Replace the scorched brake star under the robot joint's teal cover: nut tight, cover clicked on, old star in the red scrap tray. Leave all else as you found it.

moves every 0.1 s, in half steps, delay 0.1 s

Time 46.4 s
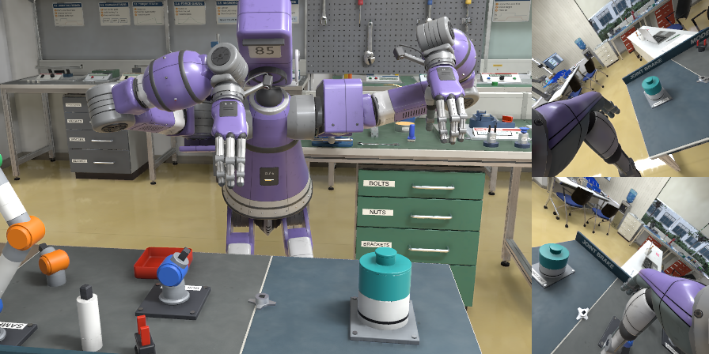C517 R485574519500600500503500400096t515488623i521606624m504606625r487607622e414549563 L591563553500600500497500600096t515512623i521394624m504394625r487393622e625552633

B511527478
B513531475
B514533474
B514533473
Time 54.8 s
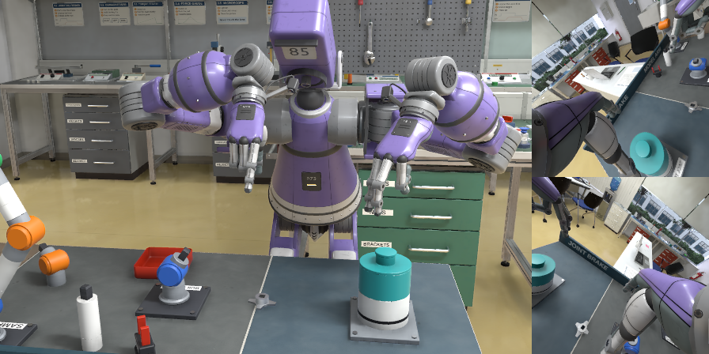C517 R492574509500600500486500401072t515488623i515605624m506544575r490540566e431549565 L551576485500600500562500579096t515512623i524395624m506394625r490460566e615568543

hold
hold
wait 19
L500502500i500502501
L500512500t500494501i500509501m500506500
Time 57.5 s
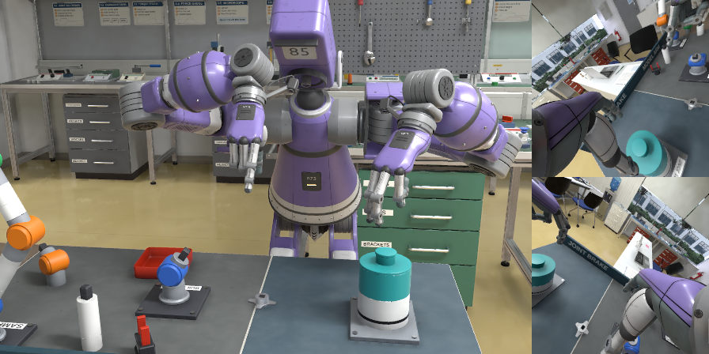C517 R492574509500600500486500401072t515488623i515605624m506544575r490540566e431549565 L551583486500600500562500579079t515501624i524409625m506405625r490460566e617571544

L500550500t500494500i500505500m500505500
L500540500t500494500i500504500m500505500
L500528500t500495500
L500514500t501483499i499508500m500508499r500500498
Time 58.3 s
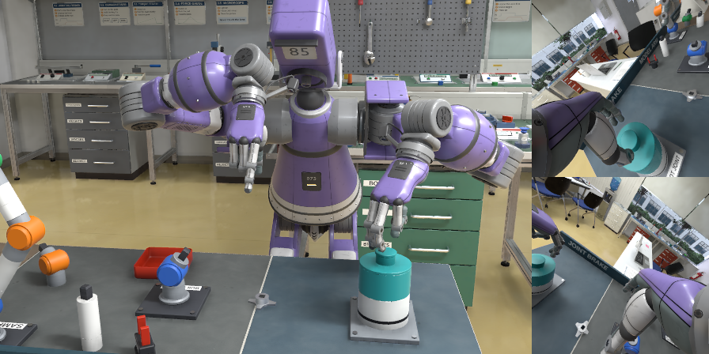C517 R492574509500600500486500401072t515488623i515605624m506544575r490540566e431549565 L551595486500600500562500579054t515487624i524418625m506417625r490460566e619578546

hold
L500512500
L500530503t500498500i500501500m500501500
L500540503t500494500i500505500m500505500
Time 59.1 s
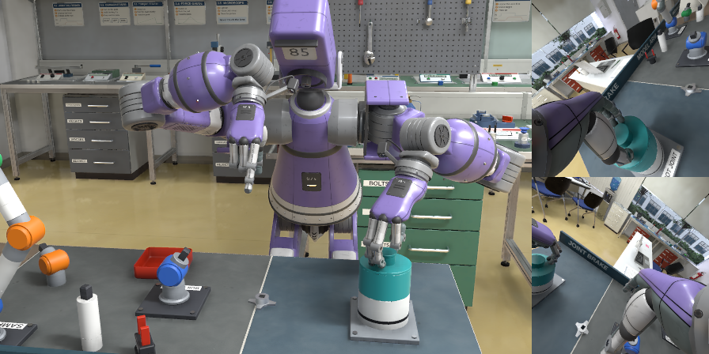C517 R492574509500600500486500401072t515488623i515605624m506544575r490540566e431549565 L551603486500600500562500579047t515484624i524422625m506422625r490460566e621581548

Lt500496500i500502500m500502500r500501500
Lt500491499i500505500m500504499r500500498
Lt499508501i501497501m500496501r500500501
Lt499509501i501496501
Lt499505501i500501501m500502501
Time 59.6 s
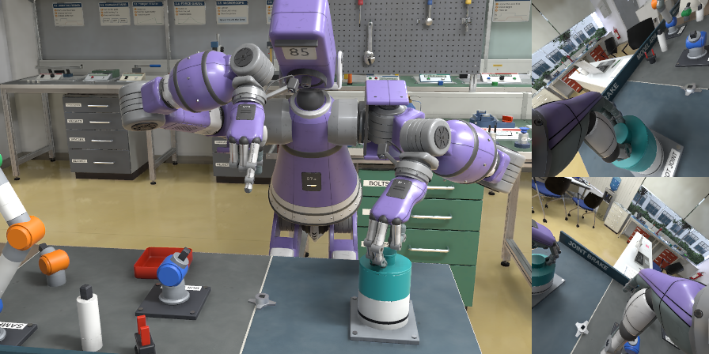C517 R492574509500600500486500401072t515488623i515605624m506544575r490540566e431549565 L551603486500600500562500579035t515477624i523426625m506426625r490460565e621582548

L501502498t500501500i500508500m500509500
Lt501493499i500504499m500503499
L501502498t502477495i499512497m500507497r500500498
Lt503465489i498516495m500512495r500500497
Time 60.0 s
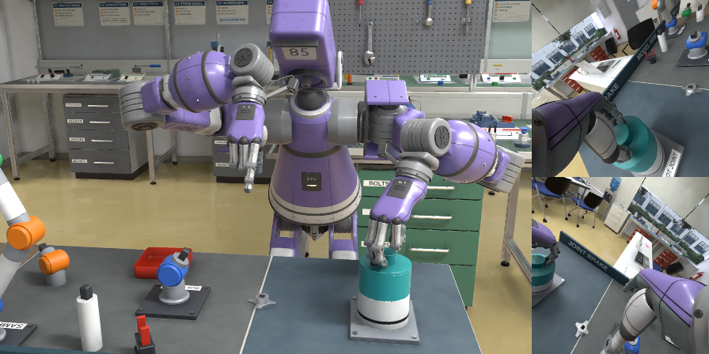C517 R492574509500600500486500401072t515488623i515605624m506544575r490540566e431549565 L551603486500600500562501579035t515480624i524429626m506430625r490460566e621582548

Lt503465487i498517495m500515495
L500496497i498517495r500500497
L500492497t503466487i498518495m499514495r500500497
L498484499
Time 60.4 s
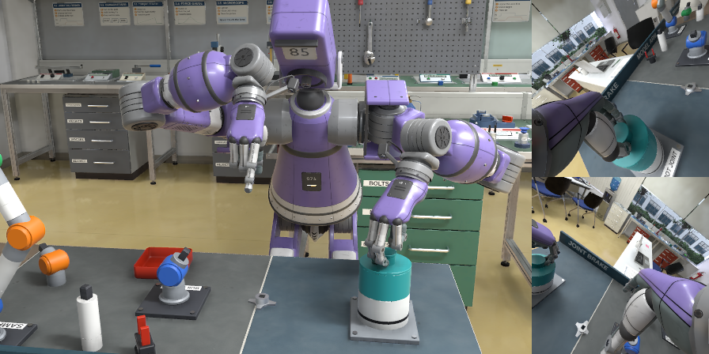C517 R492574509500600500486500401072t515488623i515605624m506544575r490540566e431549565 L551603486500600500562500579028t516474624i524431625m506431624r490460563e621581548

L498478499r500500497
L500470497
L500470500500502500500
L500460500500506500500r500499498
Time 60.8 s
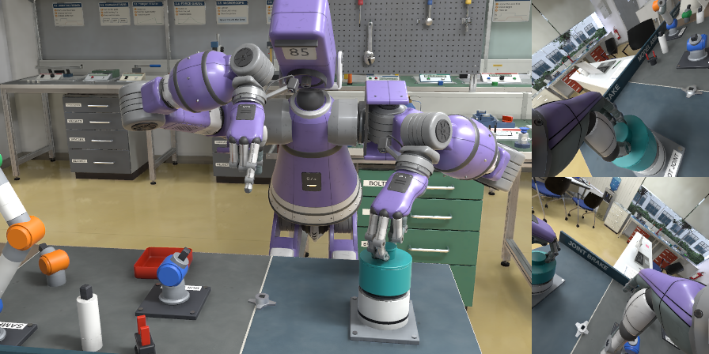C517 R492574509500600500486500401072t515488623i515605624m506544575r490540566e431549565 L551600486500600500562500579028t515474624i524431625m505431624r490460559e620580547

L500444506500510500500
L501436517500514500500t503469488i497516495m500513495r500499498
L502448544500518500500t502475492i498513497m501510497r500499498
L506468573500520500500t502479493i498511497m501508497r500499499
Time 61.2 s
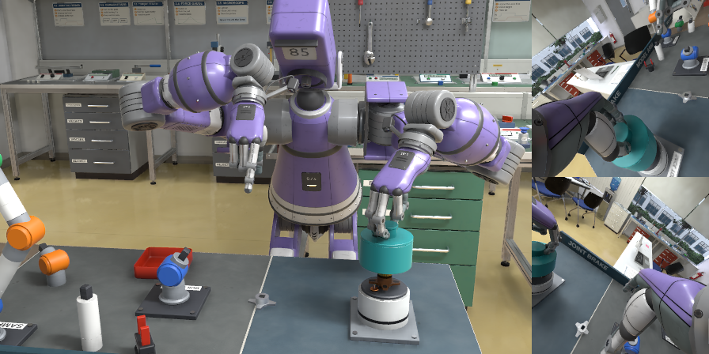C517 R492574509500600500486500401072t515488623i515605624m506544575r490540566e431549565 L551589487500600500567500574028t515474624i524431625m505431624r490459557e619576546

L507488593500518500500t502481495i499510498m501507498r500499499e541496532
L510498606503518500500t501483496i499509498m500507498r500499500e547498540
L510512606503522500500i498510498e549504544
L508530599503524500500t502482495i498510497e551510549
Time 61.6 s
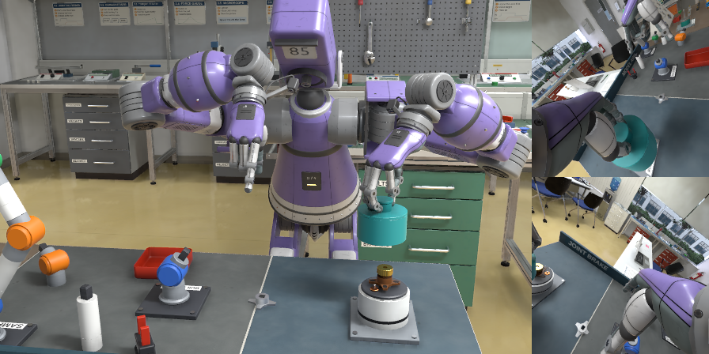C517 R492574509500600500486500401072t515488623i515605624m506544575r490540566e430549565 L553584505500600499577501564029t515474624i524430625m506430625r490457556e627574552

L506558576502524501500
L502582549502524501500
L502600525503522500500t502478493i499512497m500510497
L501604508501520498500t503475492i498514497m500511496
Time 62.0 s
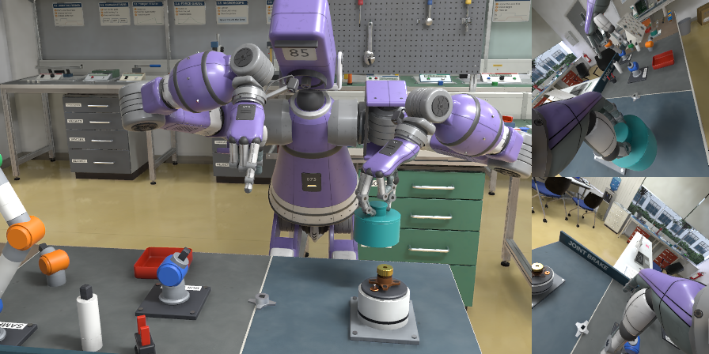C517 R492574510500600500486500401072t515488623i515605624m506544575r490540566e431549565 L554596522500600499587501549029t515474624i524430625m506430625r490457556e636578562

L500592500500516500500t503474491i498514496m499512496
L500572500500512500500t502480494i498511497m499509497
L500550500500506500500t500493498i500504499m500503499
L502532501t500501500i501500500m501499500
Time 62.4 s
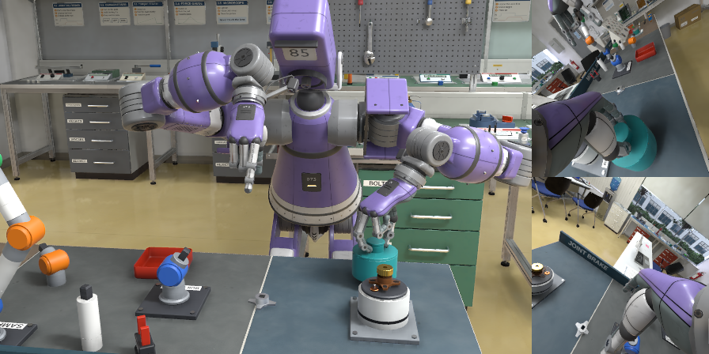C517 R492574509500600500486500401072t515488623i515605624m506544575r490540566e431549565 L554615523500600500592500538028t515474624i523431625m506431625r490457556e638585567

L500516500t500501500i500499500m501498500
Lt500502500i500498500m500498500
Lt500502500i500497500m500497500
Lt500507500i500494500m500494500r500501501
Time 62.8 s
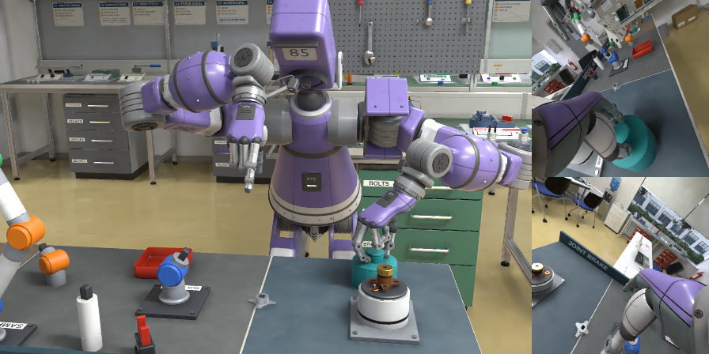C517 R492574509500600500486500401072t515488623i515605624m506544575r490540566e431549565 L554619523500600500593500538032t515476624i524429625m506429625r490457556e639586568

Lt500512500i500489500m500492500r500501505
Lt500513500i499488500r500501505
L502500501500502500500t500511500i499489500r500501505
L500490500t500507500r500501505
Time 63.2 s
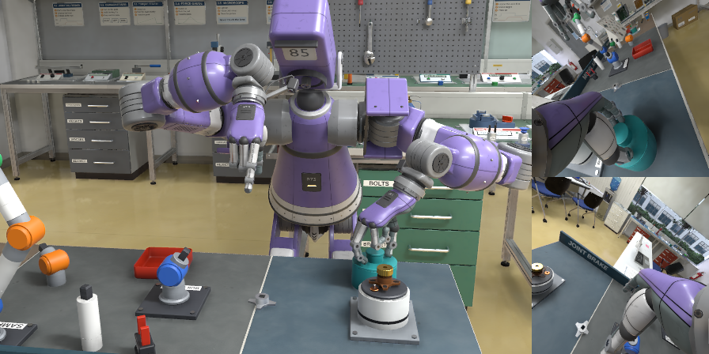C517 R492574509500600500486500401072t515488623i515605624m506544575r490540566e431549565 L554620523500600500593500538049t515485624i524421625m506421625r490458560e639586568

L500476500t500500501i500496500r500501505
L500452500500506500500t500496500i501504500
L500432500500512500500t500496500i501502500m500501500
L497426485500518500500t500492500i500507500m500504501e482478469
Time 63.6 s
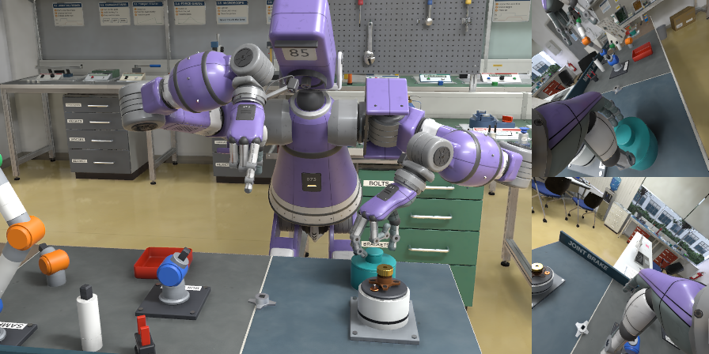C517 R492574509500600500486500401072t515488623i515605624m506544575r490540566e431549565 L554614523500600500594500535057t515490625i523414625m506420625r490459565e638585567

L497432466500520500500t500495500i500511500
L496452436500522500500m500505500
L493480413501522498500t500497500i500505500m500505500
L491496400500522500500t500497500i500502500
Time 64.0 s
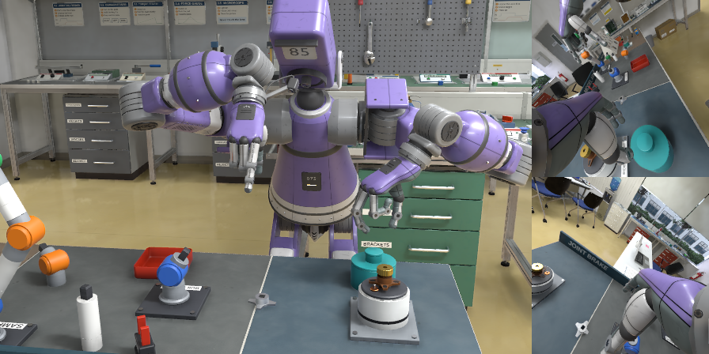C517 R492574510500600500486500401072t515488623i515605624m506544575r490540566e431549565 L553600516500600500598500521043t515483624i524425625m506424626r490459566e632582558

L490500394500522500500t500496500i500501500m500502500
L492504401498518499500t500495499i500503499m500503499
L495510414498516499500t500499500i500501500m500500499
L497520439498512499500t500499500m500499500
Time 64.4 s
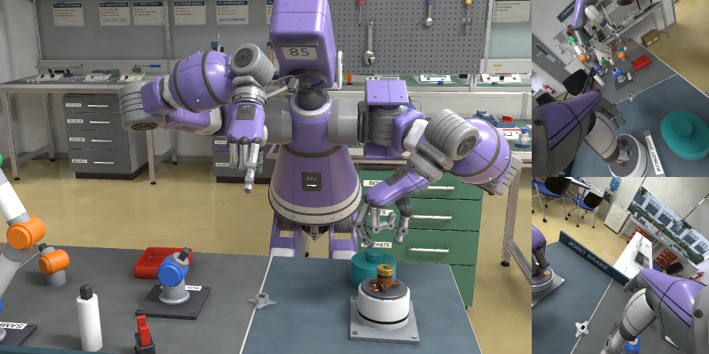C517 R492574509500600500486500401072t515488623i515605624m506544575r490540566e431549565 L552600494500600501600500505036t515479624i524428625m506428625r490459566e616582545

L498528469
L499522489
hold
hold
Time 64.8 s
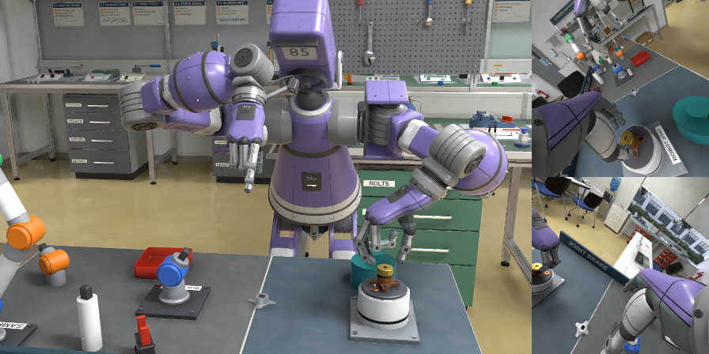C517 R492574509500600500486500401072t515488623i515605624m506544575r490540566e431549565 L551604486500600501600500500036t515478624i524428625m506427625r490459566e609582541

hold
hold
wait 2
L501514498
L501526498t500498500i500502500m500503500
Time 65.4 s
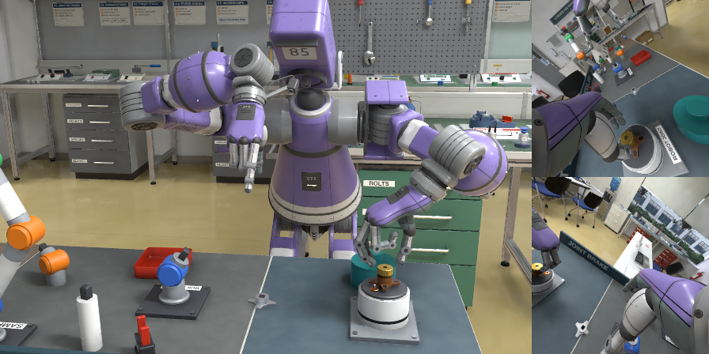C517 R492574509500600500486500401072t515488623i515605624m506544575r490540566e431549565 L551605486500600500600500500036t515478624i524428625m506427625r490459566e610582541

L500524500t500492500i500508500m500508500
L500516500t500497500i500503500m500503500
Lt500492499i499504499m500503499r500500499
L500502500500502500500t500499500i500502500m500502500r500501500
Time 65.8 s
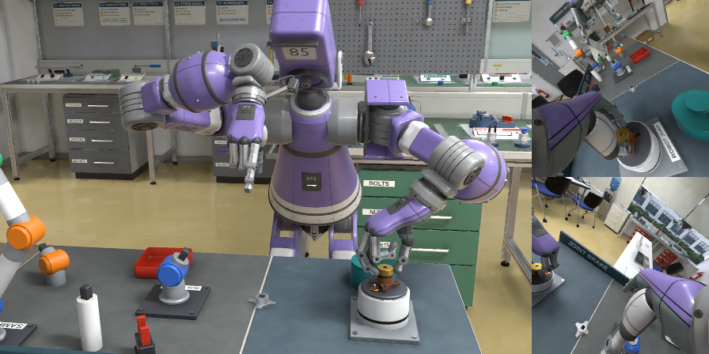C517 R492574509500600500486500401072t515488623i515605624m506544575r490540566e431549565 L551609486500600500600500500026t515474624i524433625m506432625r490459566e610584542

Lt500497500i500504500m500504500
L499500502500496500500t500502500i500499500r500500501e509496505
L500500500500476500500t500499500i500501500m500501500
L500500500500456500500t501488497i499505499m500504498r500499499
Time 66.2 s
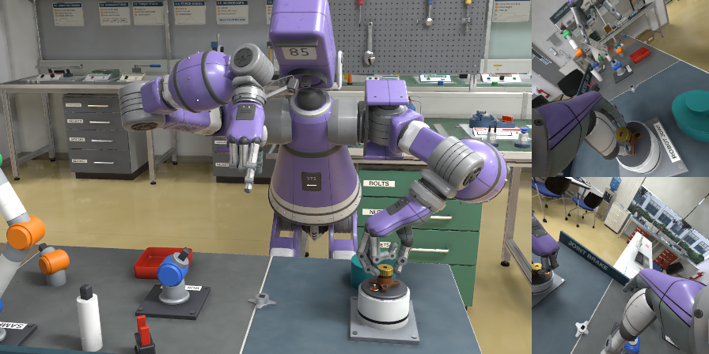C517 R492574509500600500486500401072t515488623i515605624m506544575r490540566e431549565 L551609486500600500600500503024t515474624i524434625m506435625r490460566e610584542

L500500500499446502500t502479494i499510497m500508496r500500497
L500500500499440502500t502483495i499508498m500507497
L500500500500422500500t502482494i499509497m499508497r500500497
L500500500501402498500t503479493i498510497m499509497r500500497
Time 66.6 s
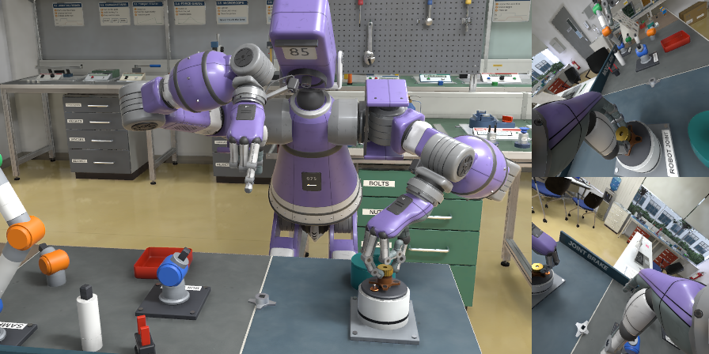C517 R492574509500600500486500401072t515488623i515605624m506544575r490540566e431549565 L551609486500600500589500545020t515471624i524435625m507436624r490460564e618585546

L500500500500392500500t503477492i498512496m499510496
L498500499499388502500t503474491i498513496m500511496r500500497e491492492
L498500499499386502500
L500498497500386500500r500499497
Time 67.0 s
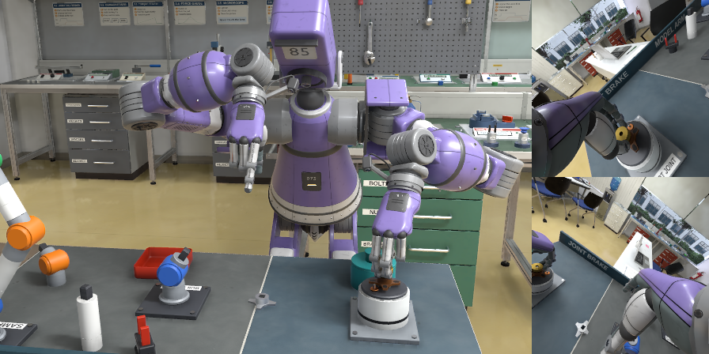C517 R492574509500600500486500401072t515488623i515605624m506544575r490540566e431549565 L551609486500600500531500595019t515471624i524436625m506436624r490459560e620584548

L500500497500386500500t504474490r500499497
L498500499500388500500e423478455
L498500499500396500500e430446459
L497500497501398498500r500499499e432410463
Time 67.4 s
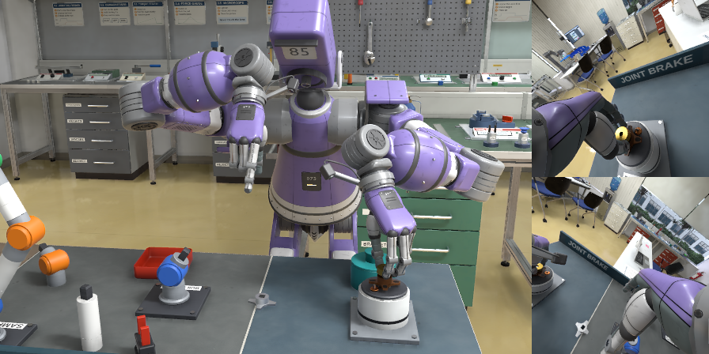C517 R492574509500600500486500401072t515488623i515605624m506544575r490540566e431549565 L551609486499600500452500588019t514471624i524436625m506436625r490458557e607583540

L498500499503396500500e430386471
L501500498503392500500e421386482
L503500497501388498500e405406488
Re500500500 L503500497501384498500t505477492i498511497r500499499e399434495
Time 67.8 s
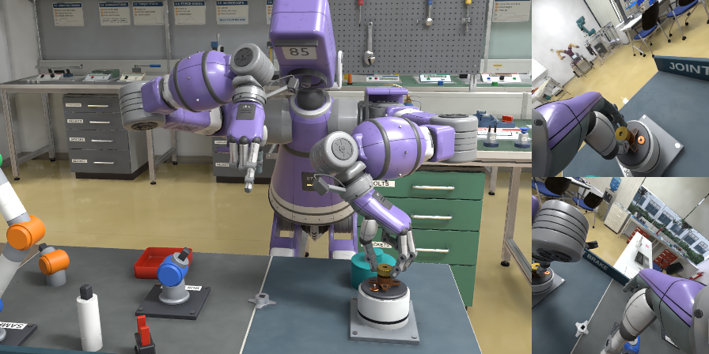C517 R492574510500600500486500401072t515488623i515605624m506544575r490540566e431549565 L551609486499600500404499528019t514470624i524436625m506436625r490458556e592562534

Re500502500 L503500500503386500500t502489497i499505498m500505498r500499500e402460501
L503500500502388501500t500499500i500499500m500499500r500501500e404476505
L501498498500420500500t499500500r500501501e427490506
L500498497499466502500t500500499i500497500m500497500
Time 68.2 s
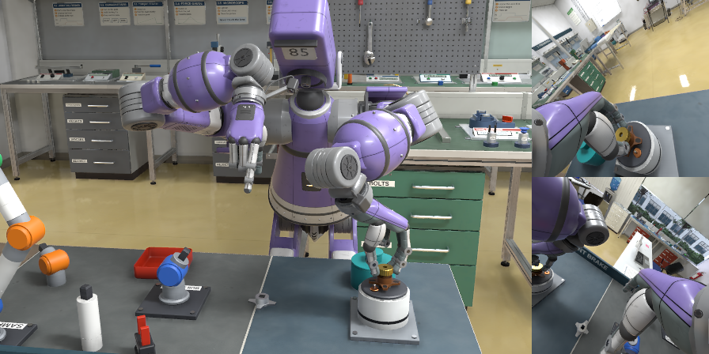C517 R492574509500600500486500401072t515488623i515605624m506544575r490540566e431549565 L551609486500600500413500450022t512473624i524436625m506436625r490457556e571552534

Lt502501499i500497500m500497500
Lt502503500i500495500m500496500
L500498500500500500500t503506500i500495500m500494500r500501504
Lt502505501i500496501r500501505
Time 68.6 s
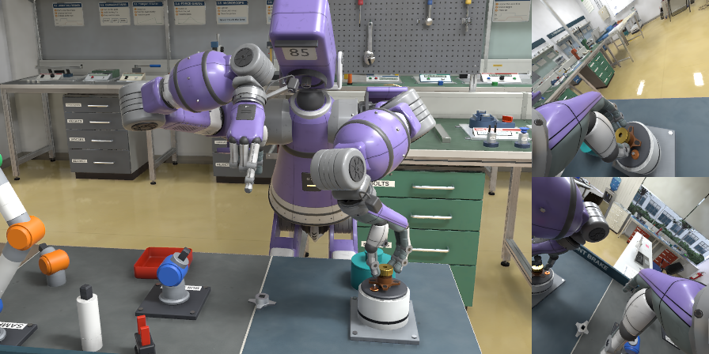C517 R492574509500600500486500401072t515488623i515605624m506544575r490540566e431549565 L551609486500600500417500444029t513475624i524432625m506432625r490458557e567552534

Lt501503501m500497501r500501505
L498500499500520500500r500501505
L498500499500564500500r500501504
L500500500500598500500i499499500r500501503
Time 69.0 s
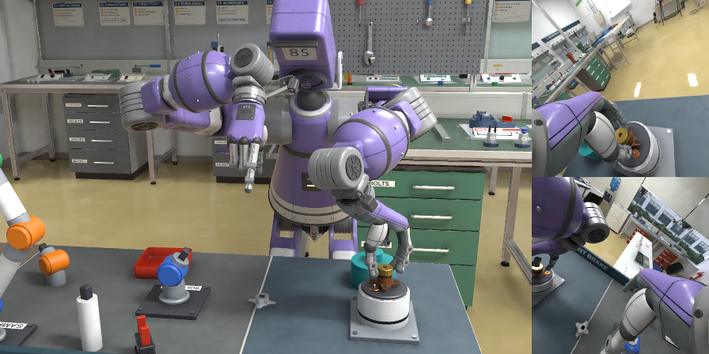C517 R492574509500600500486500401072t515488623i515605624m506544575r490540566e431549565 L551609485500600500411500454036t515479625i524428626m506428626r490459563e568551534

L500500503500610500500r500500502e567444517
L499500502500612500500
L499500502502612501500e589476519
L499500502502610501500e605508516
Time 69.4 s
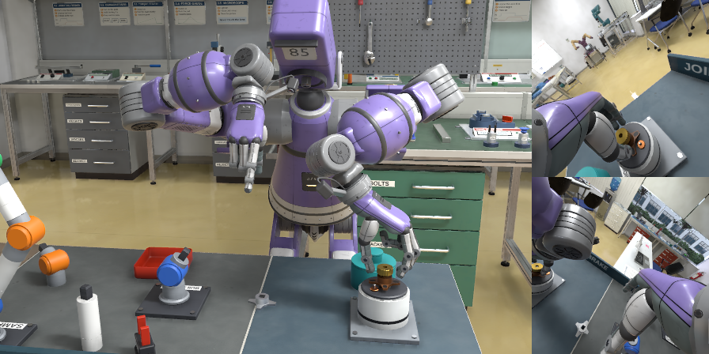C517 R492574509500600500486500401072t515488623i515605624m506544575r490540566e431549565 L551609485500600500406500534037t515479625i523427626m506428626r490460566e582540537

L502500501500610500500
L502502501500612500500
L499500502500612500500e605532534
L500500500502610501500
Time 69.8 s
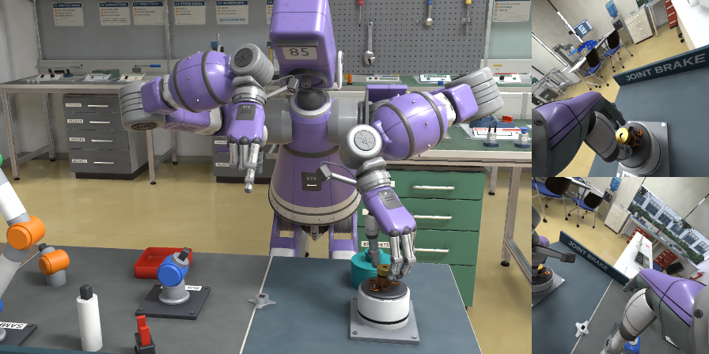C517 R492574509500600500486500401072t515488623i515605624m506544575r490540566e430549565 L551609486500600500462500592037t515479625i523427626m506428626r490460566e604542542

L503502500502606501500
L503502500500600503500e562524535
L500502500500594503500
L500500497499584502500
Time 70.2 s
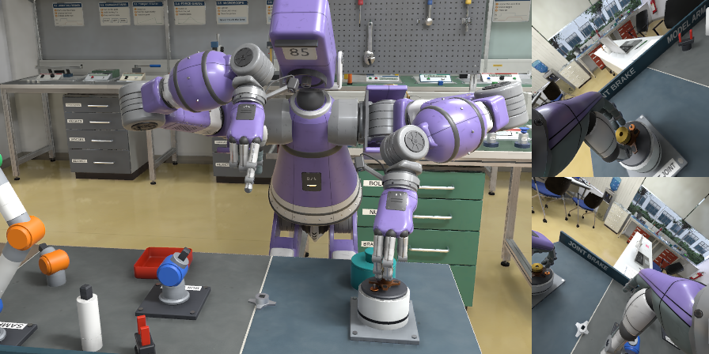C517 R492574509500600500486500401072t515488623i515605624m506544575r490540566e431549565 L551609486500600500538500593037t515479625i523427626m506428626r490460566e621549550

L501502498500580500500
L501502498502582501500e502544491
Re500500500 L501500498502584501500t500496500i500503500m500503500e488564480
L501500498500594500500t500494500i500506500m500506500e469568468
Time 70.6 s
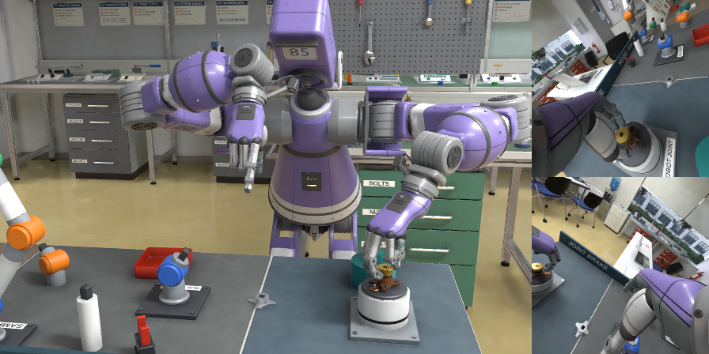C517 R492574509500600500486500401072t515488623i515605624m506544575r490540566e430549565 L551609486500600500584500554036t515479625i523427626m506428626r490460566e624556550

L500502500500600500500t500494500
L497502500499572502500t500494500i500506500m500506500
L497502500500524500500t500495500i500506500m500505500
L500500500500466497500t500495499i500503499m500502499
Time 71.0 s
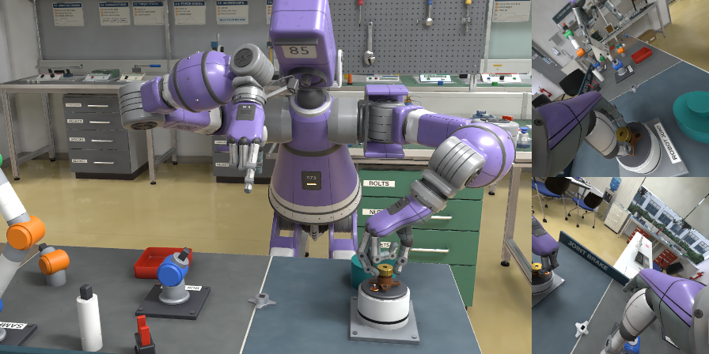C517 R492574509500600500486500401072t515488623i515605624m506544575r490540566e430549565 L551609486499600500600501500024t515473625i523434626m506435626r490460566e616566543

L501500498500420497500t501490497i500504498m500503498r500500497
L502500501498404499500t502485495i499506497m500505497
Re500502500 L500500500499408502500r500500497e535470530
L500498500499410502500t502486496i499509498m499508497r500500497
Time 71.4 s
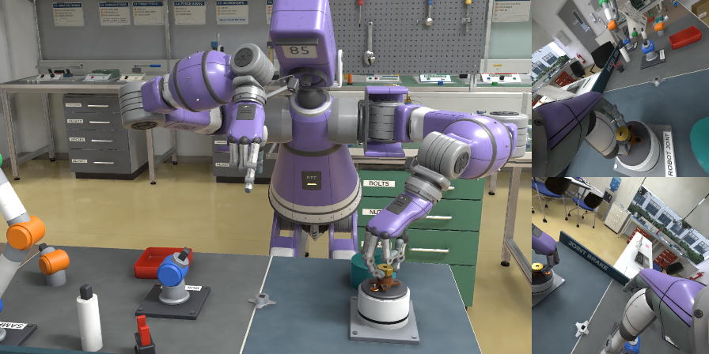C517 R492574509500600500486500401072t515488623i515605624m506544575r490540566e430549565 L551609486501600500585499552021t515471624i524434625m507435625r490460563e623564548

L500498500499408502500m499507498r500500497
L498498499499410502500e487470494
L498498499500402500500r500500497
L498498499502392501500e446468467
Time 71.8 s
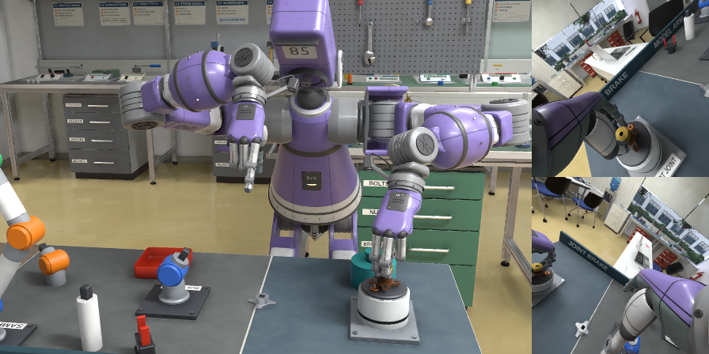C517 R492574509500600500486500401072t515488623i515605624m506544575r490540566e430549565 L551609486500600500534500594021t515471624i524435625m506436625r490460560e624558550

L498498499500390500500
L498498499500386500500r500499498
L498498499500384500500e404488455
L500498497501388498500
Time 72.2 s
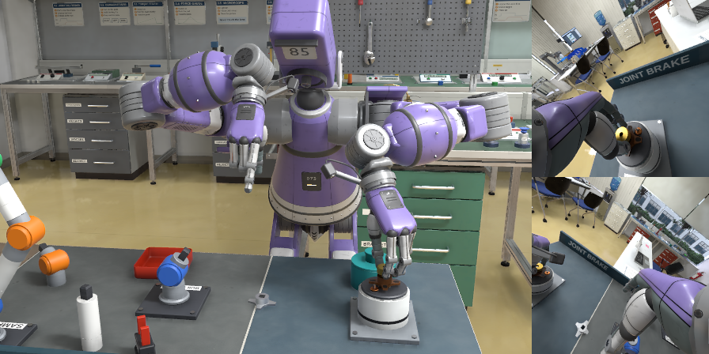C517 R492574509500600500486500401072t515488623i515605624m506544575r490540566e431549565 L551609486499600500454499589021t514472624i524436625m506436625r490459558e610553542

L498498499501390498500t504485496i498507498r500499499e398488468
L500500500501386498500e391466480
L500500500501388498500e393466490
L500498500501386498500t503487497i499505499m500504499r500499499e396486493
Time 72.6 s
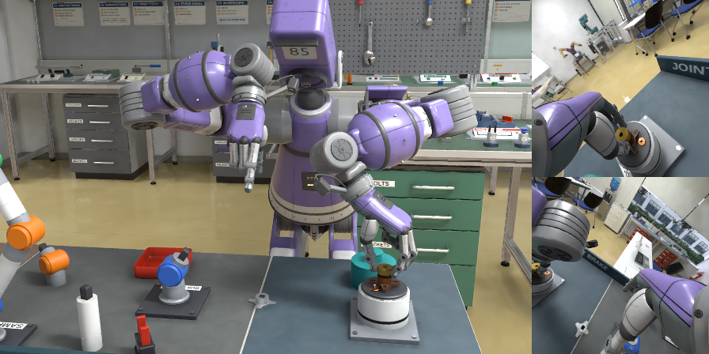C517 R492574509500600500486500401072t515488623i515605624m506544575r490540566e431549565 L551609486500600500404500526021t514472624i523436625m506437625r490458556e590549536

L500498497500386500500t501494499i500502499m500502499r500499500
L501500498500392500500t499500500i501500500m500499500r500501500e423534492
L500500500502424501500t500501500i500499500r500501501
L498498499502468501500t501501500i500498500m500498500e470508501
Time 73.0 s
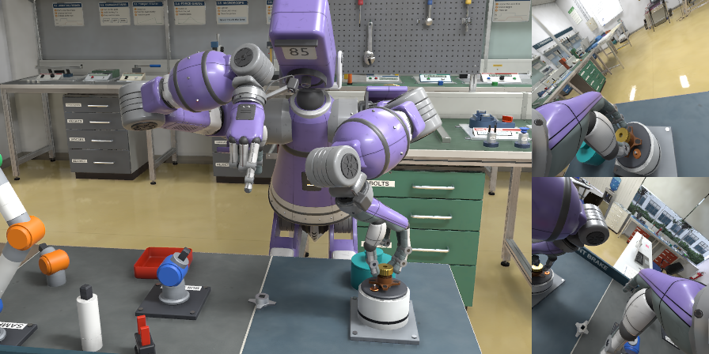C517 R492574509500600500486500401072t515488623i515605624m506544575r490540566e431549565 L551609486501600500413500450023t512474625i524436625m506435625r490458556e571551534

Lt502502500i500497500m500498500
Lt502504500i500495500m500495500
Lt502505500i500494500m500494500r500501504
Lt501503500r500501505
